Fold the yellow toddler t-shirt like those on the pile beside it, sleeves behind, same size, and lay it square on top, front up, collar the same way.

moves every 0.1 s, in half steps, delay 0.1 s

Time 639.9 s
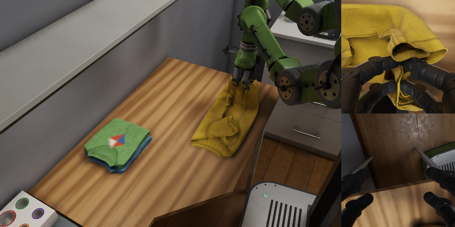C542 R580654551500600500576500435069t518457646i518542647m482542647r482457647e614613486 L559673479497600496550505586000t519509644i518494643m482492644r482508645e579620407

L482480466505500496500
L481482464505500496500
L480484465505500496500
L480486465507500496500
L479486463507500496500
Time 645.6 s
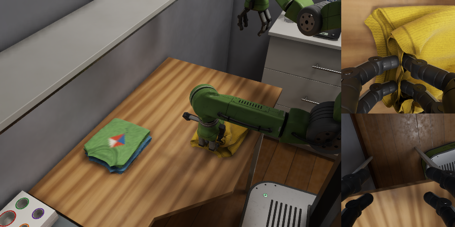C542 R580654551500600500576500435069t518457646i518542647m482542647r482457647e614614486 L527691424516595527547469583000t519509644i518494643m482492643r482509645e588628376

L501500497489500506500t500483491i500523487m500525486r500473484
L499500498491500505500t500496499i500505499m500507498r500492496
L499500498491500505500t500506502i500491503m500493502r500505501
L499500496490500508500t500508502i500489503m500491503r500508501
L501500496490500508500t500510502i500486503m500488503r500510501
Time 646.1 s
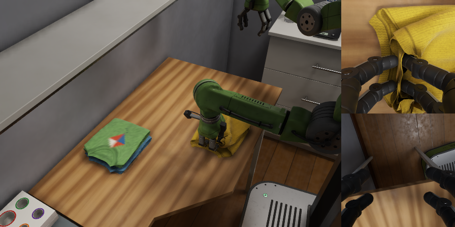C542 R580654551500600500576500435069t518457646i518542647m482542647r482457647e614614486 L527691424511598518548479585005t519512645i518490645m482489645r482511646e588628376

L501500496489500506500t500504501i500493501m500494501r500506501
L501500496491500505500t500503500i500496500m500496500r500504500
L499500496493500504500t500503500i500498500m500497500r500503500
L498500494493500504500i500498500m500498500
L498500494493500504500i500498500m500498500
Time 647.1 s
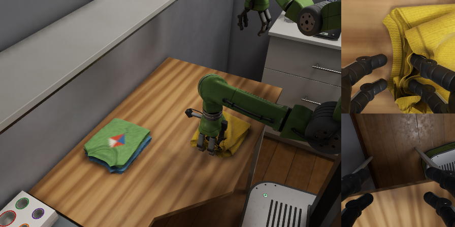C542 R580654551500600500576500435069t518457646i518542647m482542647r482457647e614614486 L525692421504600506549493587028t519522647i518478646m482478647r482522646e588628376

L493498485
L495500485
L494500483t500501500i500499500r500501500
L492500484502500499500
L492500484m500499500
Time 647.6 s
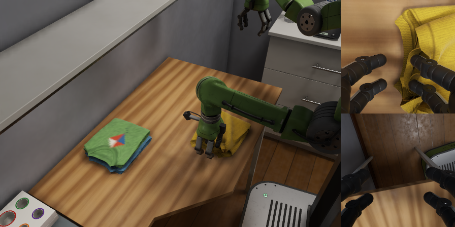C542 R580654551500600500576500435069t518457646i518542647m482542647r482457647e614614486 L523692417503600505549494587029t519523647i518477647m482477647r482523647e588628375

L493500485502500499500
L495500487502500499500
L495500487
L495500487502500499500t500501500i500499500m500499500r500501500
L496500489
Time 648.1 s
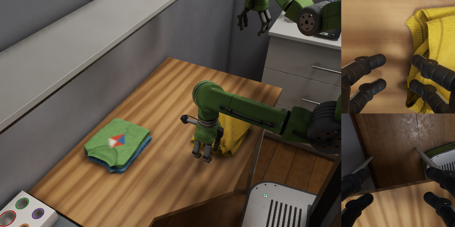C542 R580654551500600500576500435069t518457646i518542647m482542647r482457647e614614486 L521692414504600507549492587030t519523647i518477647m482477647r482523647e588628376

L497498492t500501500i500499500m500499500r500501500
L498494494i500499500r500501500
L498490494501500497500t500501500i500499500m500499500r500501500
L498488494i500499500
L498484494500500500500t500502500i500499500m500499500r500501500
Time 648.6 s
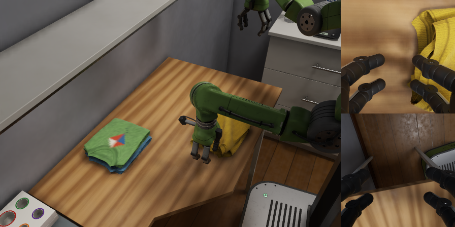C542 R580654551500600500576500435069t518457646i518542647m482542647r482457647e614614486 L520691412505600508549490586033t519525647i518475647m482475647r482525647e588627376

L500480494t500501500i500499500m500499500r500501500
L500476494t500501500i500498500m500498500r500502500
L501472496
L499470496t500501500
L499468496
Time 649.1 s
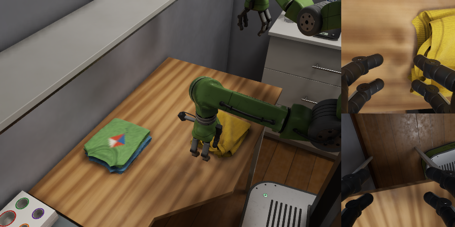C542 R580654551500600500576500435069t518457646i518542647m482542647r482457647e614614486 L520685411504600508549491586037t519526647i518473647m482473647r482527647e588626376

L499468496t500502500i500499500m500499500r500501500
L499466498
L501468497
L501480497
L501492497
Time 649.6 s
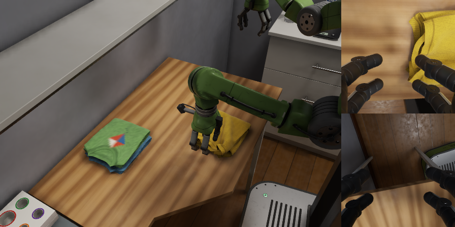C542 R580654551500600500576500435069t518457646i518542647m482542647r482457647e614614486 L519677411504600508549491586040t519528647i518472647m482472647r482527647e587624376

hold
hold
hold
R499498496 B500500499
R496498495500498500500 B500500497
R492498494 B500500495
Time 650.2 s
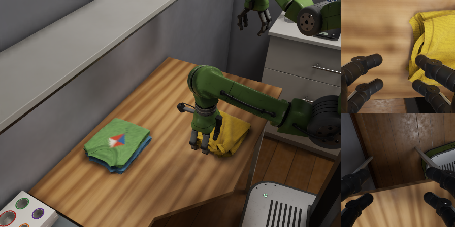C542 R580654551500600500576500435069t518457646i518542647m482542647r482457647e614614486 L519677411505600508549491586040t519528647i518472647m482472647r482528647e587624376

R487500494500496500500 B500500493
R485500493 B500500492
R480498492500496500500 B500500490
R478498491500494500500 B500500488
R475498489501494502500 B500500485
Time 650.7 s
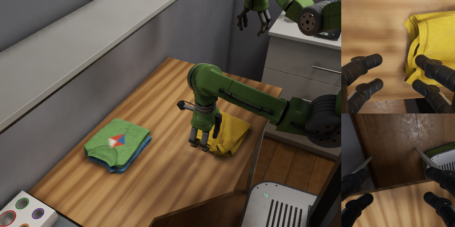C542 R579654551500600500576500435069t518457646i518542647m482542647r482457647e615613487 L519677414505600508552491585040t519528647i518472647m482472647r482528647e586624377

R470498487501494502500 B500500484
R468498486500494500500 B500500483
R466500486500492500500 B500500481
R463500485500492500500 B500500480
R459498484501490502500 B500500479
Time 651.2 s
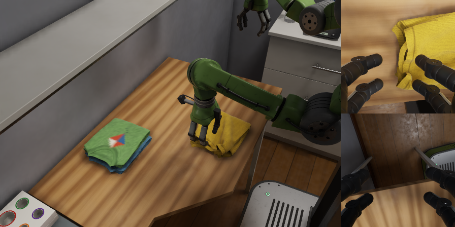C542 R579654551500600500576500435069t518457646i518542647m482542647r482457647e617613488 L519676420505600508557491582040t519528647i518472647m482472647r482528647e584624379

R458498483501490502500 B500500478
R456498483500490500500 B500500476
R456498481500490500500 B500500476
R454498482500490500500 B500500475
R453498480501490502500 B500500475
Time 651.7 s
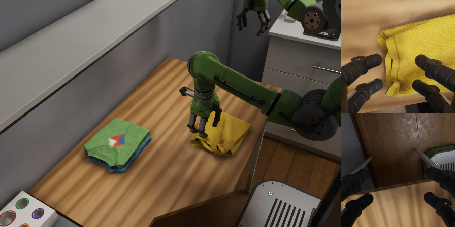C542 R579654551500600500577499436069t518457646i518542647m482542647r482457647e619613489 L520676428506600507563491577040t519528647i518472647m482472647r482528647e581624383

R454498482501490502500 B500500475
R453498480501490502500 B500500475
R451498481500490500500 B500500474
R453498480500490500500 B500500474
R454498482501490502500 B500500475
